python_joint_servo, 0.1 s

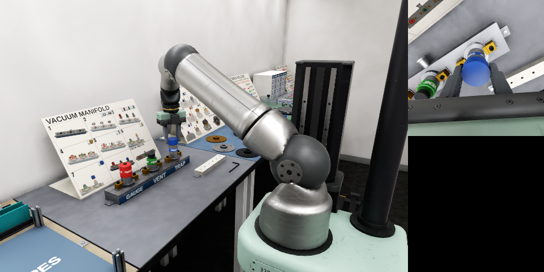R joints 96 57 -44 68 38 69 -22, -264 -573 123, 1 0 -100, -89 46 0, 43. Torso joints 512. Base. Camera 582 109 494, -81 -50 -31, -53 85 -1
arm.servo_j([1.670, 0.991, -0.760, 1.189, 0.666, 1.210, -0.376])
arm.gripper.move(0.043)
torso.move(0.512)
base.move(0.000, 0.000, 0.000)

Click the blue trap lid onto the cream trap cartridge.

arm.servo_j([1.671, 0.998, -0.756, 1.194, 0.670, 1.199, -0.378])
arm.gripper.move(0.033)
